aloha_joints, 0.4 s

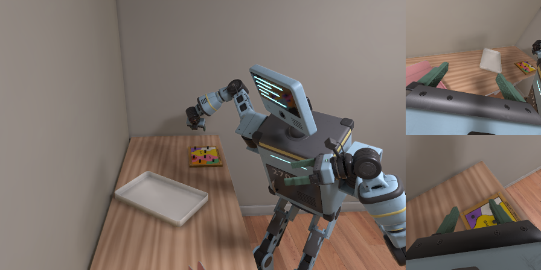R joints 79 138 -97 97 -106 70 120, -95 -786 165, -59 -33 -74, -50 87 1, 69. L joints 99 45 -19 115 -75 79 -3, 455 161 474, 33 -87 -38, -94 -34 -5, 110. Torso joints 390. Base. Camera 1253 537 980, -66 -63 -41, -69 72 1
[1.733, 0.791, -0.333, 2.014, -1.309, 1.379, -0.050, 1.00, 1.375, 2.412, -1.698, 1.701, -1.848, 1.221, 2.091, 0.63, 0.390, 0.000, 0.000, 0.000]

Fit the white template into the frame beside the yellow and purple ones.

done
